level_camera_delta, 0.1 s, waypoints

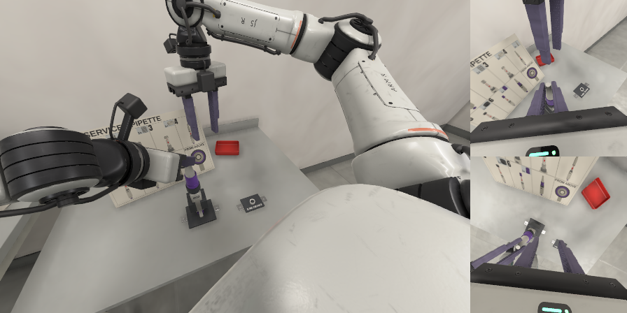R -84 239 384, 0 100 0, 76 0 64, 52. L -128 278 305, 21 64 74, 96 0 -27, 17. Base. Head -43 41. Camera 552, 0 66 75, 100 0 0

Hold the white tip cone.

R500500500500499500500 L500477500500500500483 B500500500 E501500
